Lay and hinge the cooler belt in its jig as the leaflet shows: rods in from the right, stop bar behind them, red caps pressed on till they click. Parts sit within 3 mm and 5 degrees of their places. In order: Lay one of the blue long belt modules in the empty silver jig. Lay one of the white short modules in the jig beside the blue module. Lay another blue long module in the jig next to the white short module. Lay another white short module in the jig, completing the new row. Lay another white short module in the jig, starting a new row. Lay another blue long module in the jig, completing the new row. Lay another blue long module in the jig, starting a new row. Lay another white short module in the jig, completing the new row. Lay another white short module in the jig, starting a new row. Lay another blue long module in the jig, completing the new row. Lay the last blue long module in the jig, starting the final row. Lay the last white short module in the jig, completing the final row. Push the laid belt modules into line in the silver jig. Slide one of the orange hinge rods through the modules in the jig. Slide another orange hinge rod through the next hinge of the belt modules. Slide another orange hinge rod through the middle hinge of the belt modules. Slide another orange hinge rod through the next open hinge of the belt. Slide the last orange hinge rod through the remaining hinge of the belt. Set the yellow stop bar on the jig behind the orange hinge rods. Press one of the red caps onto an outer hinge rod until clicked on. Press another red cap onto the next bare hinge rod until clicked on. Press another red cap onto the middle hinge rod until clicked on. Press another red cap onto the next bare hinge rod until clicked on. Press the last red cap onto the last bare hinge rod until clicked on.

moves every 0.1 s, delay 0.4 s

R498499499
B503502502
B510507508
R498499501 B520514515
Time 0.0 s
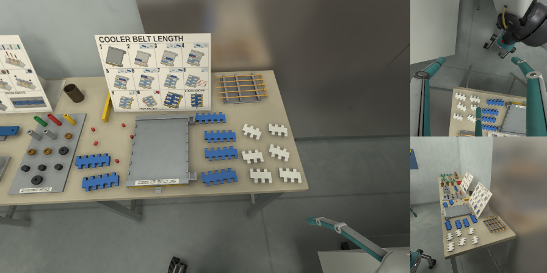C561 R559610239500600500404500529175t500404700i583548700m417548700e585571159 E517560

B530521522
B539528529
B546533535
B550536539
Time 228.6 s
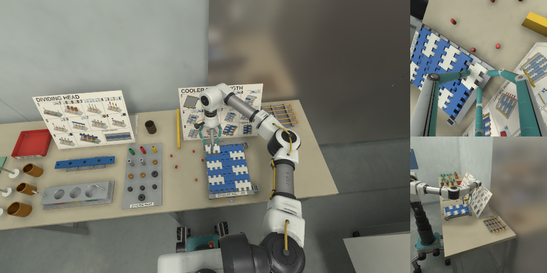C561 R507738371503595469491532594048t500470700i526516700m474517700e573670336 E494560

R500499499
R499499500m501493499
R499499501
hold
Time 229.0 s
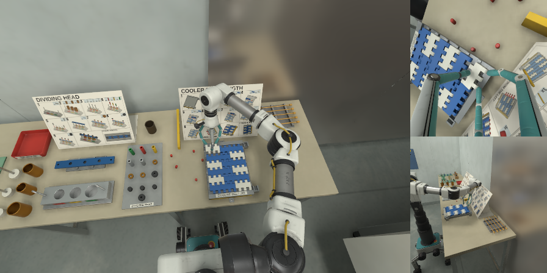C561 R507738371503595469491532594048t500470700i526515699m474516699e573670336 E494560

hold
Ri499499500m501497500
Ri499500500m501498500
hold
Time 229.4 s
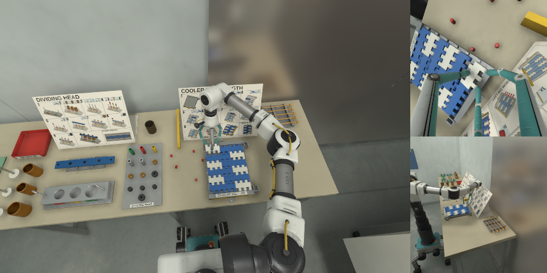C561 R507738372503595468491532594046t500470700i526513699m474512699e573670336 E494560

Ri499500500m501499500
Ri499501500
Rm501499500
Ri500501500m501500500
R500499498
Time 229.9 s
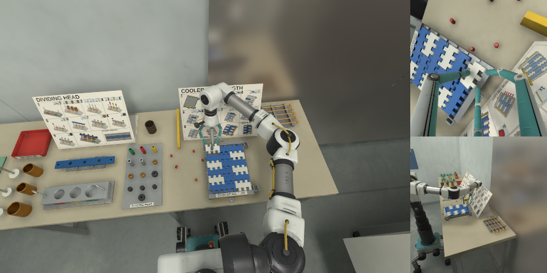C561 R507738372503595468491532594045t500470700i526513699m474512699e573670336 E494560

R500499497501500500500i501501500
R501499497m501500500
R501499496
hold
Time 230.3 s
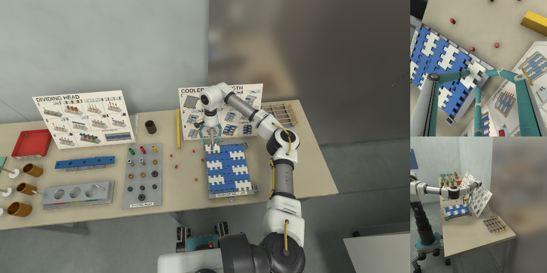C561 R508738372503595468490532594046t500470700i525514699m474514699e573670336 E494560

R500500496
R499499496m499498500
R498499496
R497499495i499498500
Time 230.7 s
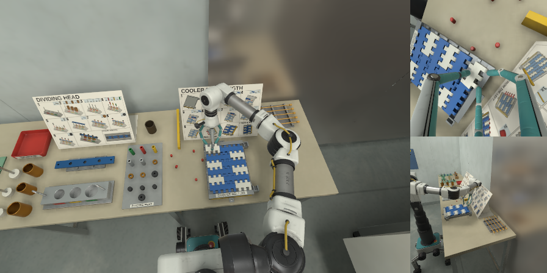C561 R508738372503595469490531595047t500470700i526516699m475515699e574670336 E494560

R498500494m499496501
R498500493i499497501
R499501493i500498500m500497500
Rm500501500
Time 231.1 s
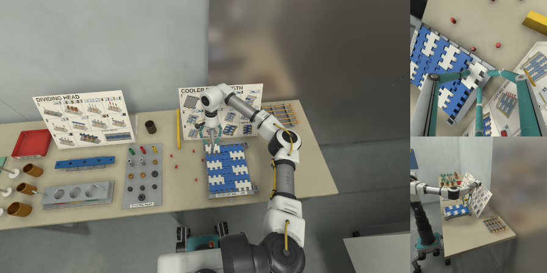C561 R508738371503595469491531595048t500470700i526517699m475517699e574670336 E494560

Ri501501500
Rm500502500
hold
Rm500502500
